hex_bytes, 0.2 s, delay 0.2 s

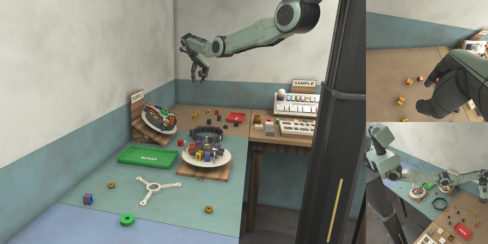R 96 271 1646, -15 99 -7, 89 17 42, 19, tips 19 30 149, 20 83 150, 8 52 89, -14 49 79. Base. Camera 512, 0 32 95, 100 0 0

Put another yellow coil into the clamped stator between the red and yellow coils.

8088298EB800800800D67800800800800800800800800800800800800800800800
